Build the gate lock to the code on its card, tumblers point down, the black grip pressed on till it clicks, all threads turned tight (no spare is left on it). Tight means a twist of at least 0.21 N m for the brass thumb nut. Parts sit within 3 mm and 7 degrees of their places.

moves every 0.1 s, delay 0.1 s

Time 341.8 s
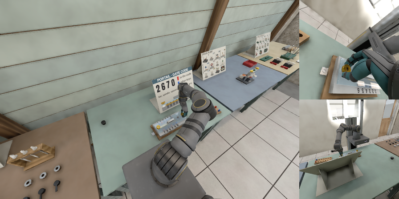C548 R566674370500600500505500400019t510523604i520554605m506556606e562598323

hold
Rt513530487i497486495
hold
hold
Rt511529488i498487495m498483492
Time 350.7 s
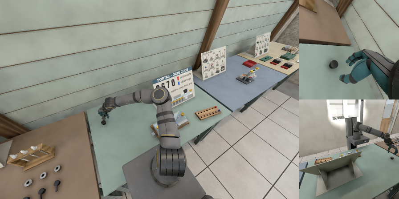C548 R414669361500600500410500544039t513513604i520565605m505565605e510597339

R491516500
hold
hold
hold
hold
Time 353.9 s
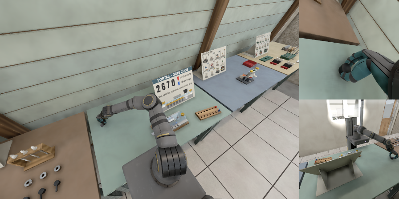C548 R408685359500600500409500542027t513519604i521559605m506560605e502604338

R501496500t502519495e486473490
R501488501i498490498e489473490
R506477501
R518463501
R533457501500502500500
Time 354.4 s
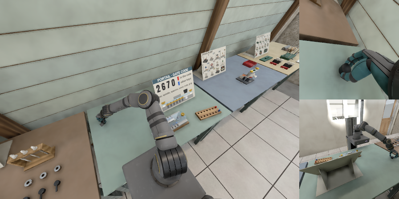C548 R410680359500600500410500543027t513520604i520559605m505560605e500593335

R549460502500507500500
R562470502500511500500
R570482503499513500500
R575490503499513499500
R576495503499513499500e543469478
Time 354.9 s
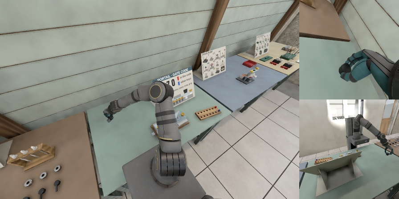C547 R431669360499600501415499553027t513520604i520559606m505560605e515575329

R577497503499513499500e545474478
R577497502499512499500e547480477
R577497502500512500500e547482475
R577497502500512500500e546484472
R577497503500512500500e543486469
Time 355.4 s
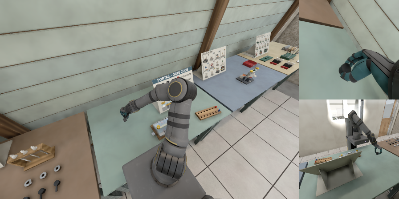C547 R461667361500600501425499567027t513520604i520559606m505560605e534567320

R577497503499512499500e539487466
R576497503499512499500e535488463
R576497502499512499500e529488461
R576497502500512500500e524488460
R576497502500511500500e518488461
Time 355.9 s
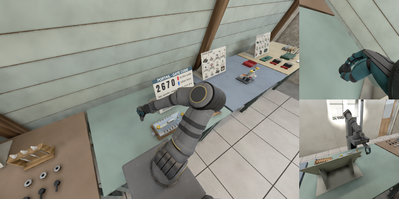C547 R490666363500600500437500578027t513520604i520559606m505560605e548562306

R576497502500511500500e512489463
R576496502499511499500e507490467
R575496502499512499500e503491471
R575496502499512499500e500491476
R576496502500513500500e499494481
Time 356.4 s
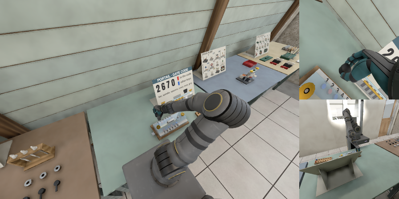C547 R520664363500600500450500586027t513520604i520559606m505560605e552559293

R576496502500513500500e500495486
R574497502500514500500e501498490
R569498502500512499500
R560500502500510499500
R546502502t501519495i498489497
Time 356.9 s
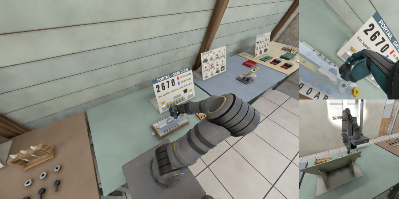C547 R548663364500600500465500594027t513520604i520559606m505560605e552558289

R531504502
hold
R507502501
hold
hold
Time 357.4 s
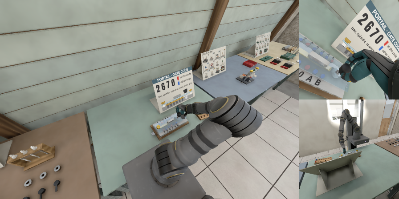C547 R556664364500600500467500594027t512520604i520559605m505560605e555559289

hold
R499501501t502526492i499486496m500488496
R498503501499500501500t504537483i498480493m500482492
R497505501t505537482i498479492
R498507501t505538481i497478492m500480491
R498507500t506538482
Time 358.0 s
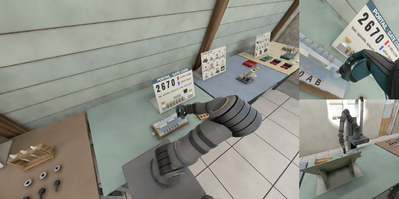C547 R555665364499600500467500594025t511521604i521558605m505560605e555560290

R499508500499500500500
R499508500
R499508501
R500507501
Rt508539481
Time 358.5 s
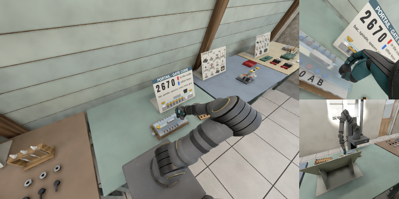C547 R555668364499600499467501594025t510520604i522557605m507559605e558562291

hold
hold
hold
R499503500
R499505500
R499508500t509539481
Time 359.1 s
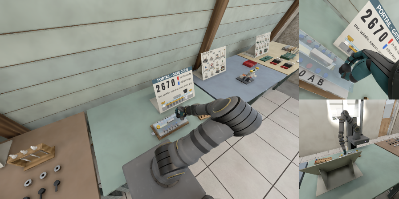C547 R555669364499600499467501594025t511520604i522557605m507559605e558563291

R499509501
R499509501
R499509501t506539481i496480493m498481493
R499509500
hold
hold
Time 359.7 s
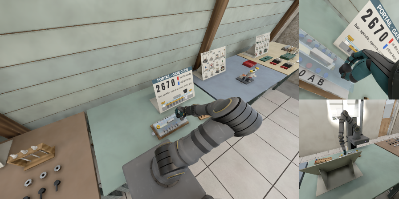C547 R555670365500600499467501594025t510520604i522557605m506559604e559563292

hold
R499507500
R499505500
R499501500
R499498501
R500496501
R500495501
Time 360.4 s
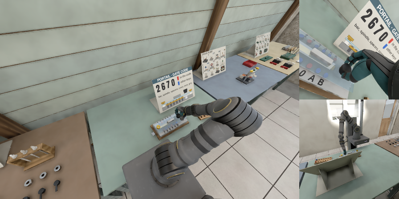C547 R555669364499600499467501594025t510521604i522557605m506560605e558563291

R500495500m498479491
hold
hold
hold
R499500501t506530488i496485495m499484494
R499501501t502511498i498495499m500494499
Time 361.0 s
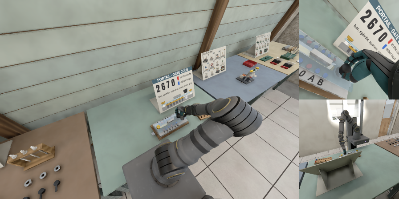C548 R555669364499600499467501594025t510521604i522557605m506560605e558562291

R499502501t500499500i500501500m500501500
R500503500t500499500i501501500
R500502500t500499500i501502500m500502500
Rt500499500i500502500m500502500
Rt501494500i500505500m500506500
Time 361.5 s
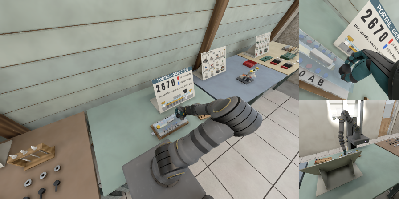C547 R555669364499600499467501594031t510517605i523560605m506562605e558563291

Rt502490500i499508500m500510500
R499495501t502493500i498507500m500507500
R499490500t502497500i498504500m499502500
R499482500m499498500
R499478500t501501500
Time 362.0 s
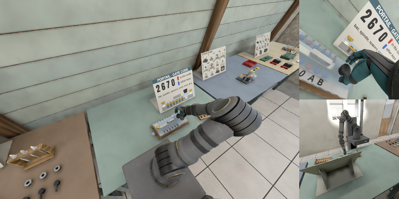C547 R555668364499600499467501594046t512510605i521567605m506570605e556561291

R500478501
R500482501
R500489501
hold
hold
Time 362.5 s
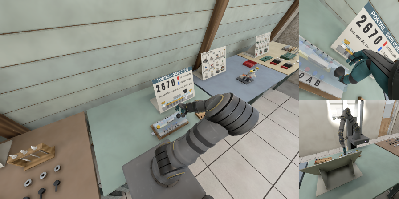C547 R555661364499600499467501594044t512511605i520567605m505568605e551557289

hold
hold
B501497500
B505488500
R500500501 B510475500
B515461500
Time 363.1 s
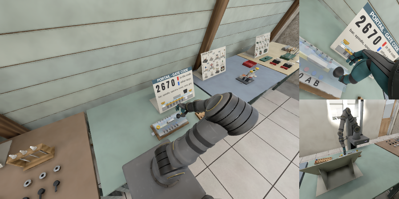C547 R556660365500600499467501594044t512511605i520567605m505568605e552557292

B520450500
B523442501
B524439501
B524438501
B523442500
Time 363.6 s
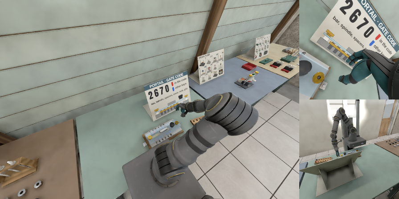C548 R555660364499600499467501594044t512511605i520567605m505568605e552557292

B520449500
B516459500
B511471500
B506485500
hold
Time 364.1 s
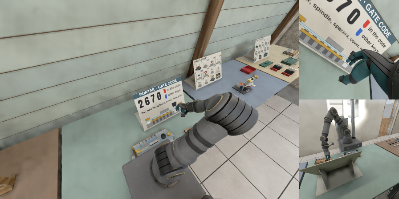C548 R555661364499600498467501594044t512511605i520567605m505568605e550557289

hold
hold
hold
R500490501t500502500i500498500m500498500
R499477501t500505500i500495500m500495500
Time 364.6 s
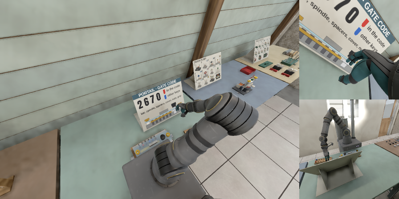C547 R555660364499600499467501594044t512511605i520567605m505568605e550557289

R499460501m500495500
R498447502t500505500i500494500m500495500
R497437503t500504500i500495500m500495500
R496431504t500504500
R494429505m500498499
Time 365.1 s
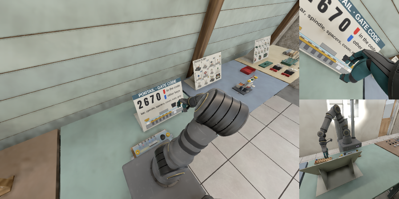C547 R555643365500600499467501594031t513517605i520560606m505561605e534550285

R491428508t501515496i499492498m500493497
R487429512497499499500t500503499i499498499m500498499
R481433518493497498500t500499500i500501500m500500501
R470447528489495496500
R460462537485493494500
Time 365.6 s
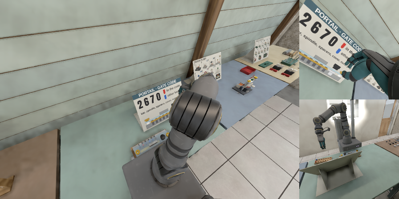C547 R551616369501600495466505594022t513522604i520557605m505557605e523548283

R452479546483492493500
R448489550483492492500
R446496553484492492500
R445500553484493491500
R447504551484492490500
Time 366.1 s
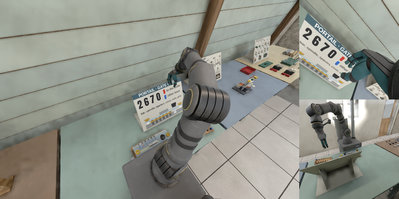C547 R532608385512596474457529586026t513520604i520559605m505558605e536555302

R450508547484492489500
R456517539487494491500
R463524531491496494500
R475526520
R486522511
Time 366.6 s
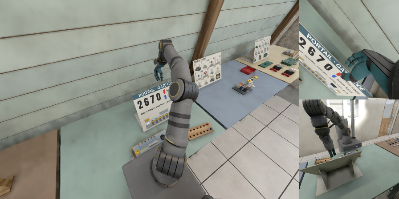C548 R515613400525587458455549574026t513520604i520559605m505558605e528573327

R495514505500499499500
hold
hold
hold
hold
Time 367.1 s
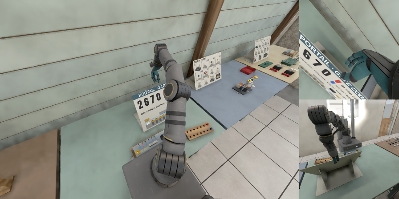C548 R513618403526587457454550574026t513520604i520559605m505558605e528575328

R502505497500502500500
R505511494500503500500
R507520490e516488487
R509525487e518488486
R508526487
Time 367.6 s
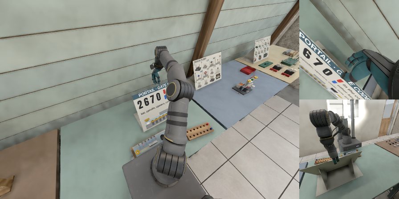C548 R515623400525587457456550575026t513520604i520559605m505558605e531572325

R507523488
R505515492
hold
hold
hold
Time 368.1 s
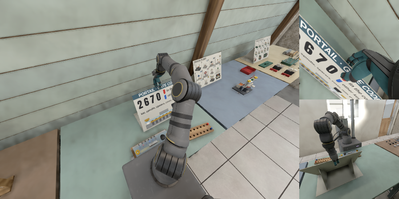C548 R517629397525587457456550575026t513520604i520559605m505558605e534570323

hold
Rt500504500i500495500m500495500
hold
Rt500504500i500495500m500495500
Rt500504500i500495500m500495500
Ri500495500m500495500
Rt500503500i500495500m500495500
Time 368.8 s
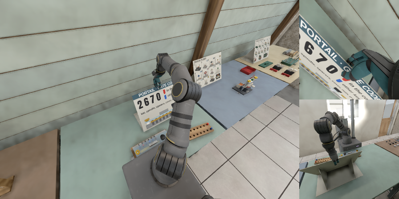C548 R517629397525587457456550575015t513525604i520552605m505552606e534570323

Rt500504500i500495500m500494500
Rt500504500i500495500m500495500
Rt500504500i500494500m500494500
Rt500504500i500494499m500499499
R500500500t500504500i499496499
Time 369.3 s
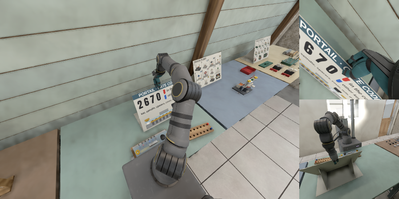C548 R517629397525587457456550575003t513530604i521545606m505545606e534570323

Rt500504500i499499499
Rt500508497i498495498m500494498
Rt502517493i497490496m499489496
Rt503524488i496485494m499486493
hold
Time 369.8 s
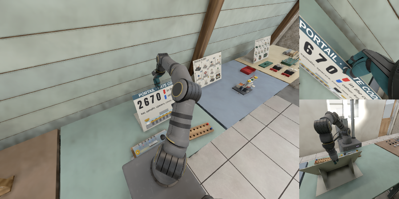C548 R517629397525587457456550575000t513533604i520543605m505543605e534570323

R501497498502501501500t503524488m500488493
R504495493504501502500
R507491487506501504500
R511488482508500505500
R513487478509500506500
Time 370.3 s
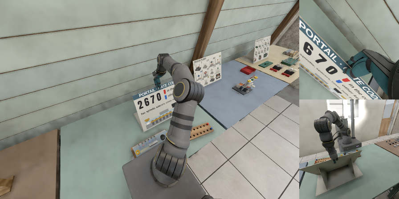C548 R518627395523589460456546577000t513533604i520543605m504543605e536565317

R514486476510500506500
R514487474510500506500
R515488474510500506500
R514490476509500505500
R512492481507500504500
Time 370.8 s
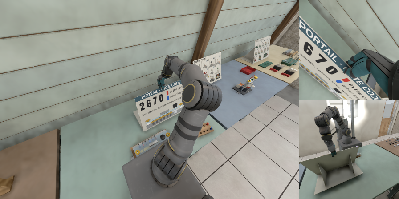C548 R523623386515595473452531582000t513533604i520543605m504543605e537555300

R508491487505500503500
R504488493
R501481497
R500475499
R495467497
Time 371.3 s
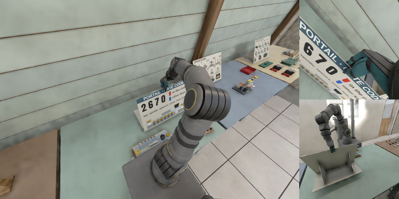C548 R525618382512597479451524584000t513533604i520543605m504543605e535552294

R487458493
R473458485
R457467476499499500500
R445480469
R438491465499498500500
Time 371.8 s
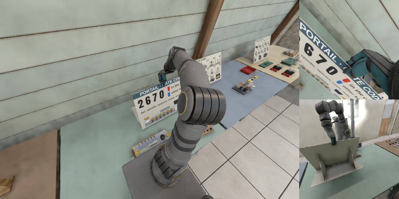C548 R517605377512597479451524584000t513533604i520543606m504543605e524549287

R436497464e440499465
R435501464500498500500
R441509467
R450521472
R465528480499499500500
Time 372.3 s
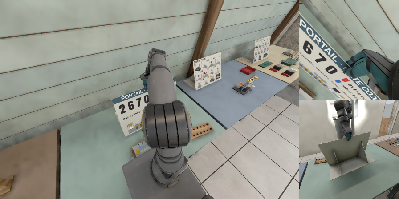C547 R493605363513597479449524583000t513533604i520543605m504543605e504549274

R479528489t502523488i496486493m500487492
R490521495
hold
hold
Re496501499
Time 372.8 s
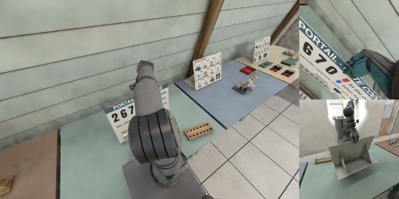C547 R485613359513597479449525582000t512532604i519542605m505542605e502550272

R501500501
hold
hold
hold
R501504501
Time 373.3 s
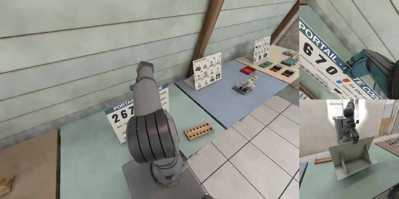C547 R485614359513597479449525582000t512532604i519542605m505542605e502550272

R501509500
R501515500i498488494m499488493
R500518501
R498518505499500499500
R495517509497500498500t503524489i501486494e513497521
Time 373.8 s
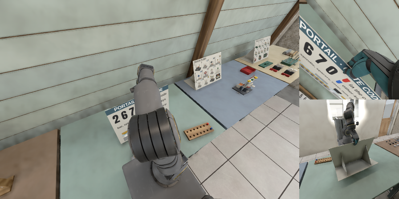C547 R486619359513597479449525582000t512532604i514542605m504542605e503550274

R492514513495501497500e514497529
R490508517494501496500e503501529
R489505519494500496500t500524489i497486494m500490494e484507528
R487505522493500495500t499524488i496488495e463515529
R485510524491500495500e453522533
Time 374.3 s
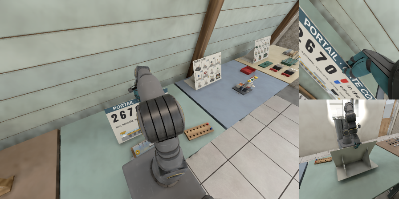C547 R483623364518594472451533581000t514531604i521541605m504541604e501551284

R484514525489500494500e454526537
R485515525489500494500e461528538
R488514521491500495500i499487494m500489493e471526533
R491511516493500496500
R495507510
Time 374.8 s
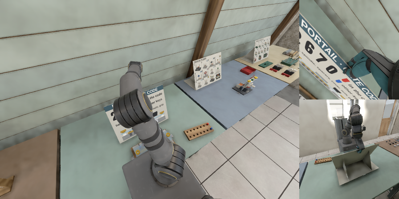C548 R477628373525588460454547575000t512532604i516542605m505542605e487561297

R498504505i500487493
hold
hold
Ri497491496
Rt500523490i496493497m498491494
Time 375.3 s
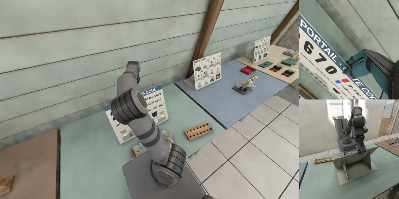C547 R476629374526587458454549574000t513531604i522541605m506541604e485562299

Rt500511497i498497499m499496498
Rt500499500i500499500m500499500
Rt500498500i501500500m500501500
Rt500498499i501501499m500501499
Rt500498499i501502499m500502499
Rt500497499i501504499m500504499
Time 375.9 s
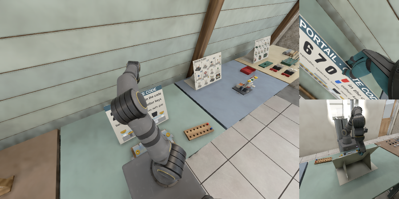C548 R476629374526587458454549574002t513529604i522543605m506543604e485562299

Rt500491500i501513500m500513500
Ri500514500m499513501
Rt500495501i498511501
hold
hold
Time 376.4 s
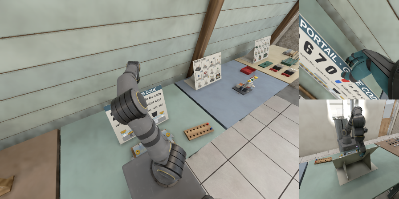C547 R476629374526587458454549574024t513521604i522557605m506557605e485562299

Ri499500500
R499496502501500501500
R498490504503500503500
R496483507507500505500
R495476510510500506500
R495474509510500506500
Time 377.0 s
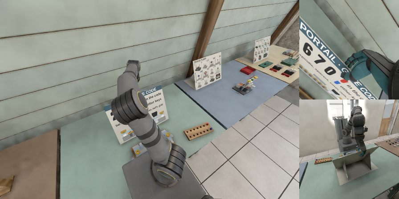C548 R475626376523589462453545576024t513521605i520558605m505557605e487561298

R497474507
R499470502
R502462498
R506458491504500503500
R510461483510500506500e538474467
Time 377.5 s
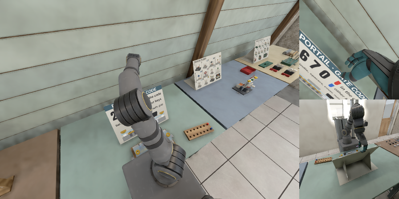C548 R474614378519593469451537579024t513521605i520558605m505557605e490558295

R514471479514500508500e558469460
R515482477513501508500e583471467
R514492479511500508500e604483484
R512496482510500508500e608496496
R510495483513499509500e599507494
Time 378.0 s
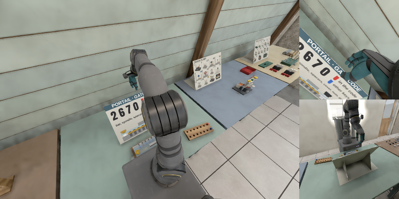C547 R479605370510598484449519584024t513521605i520558605m505557605e521548284

R510493482515499509500
R509493483513499507500
R508497486509499505500
R505500492
hold
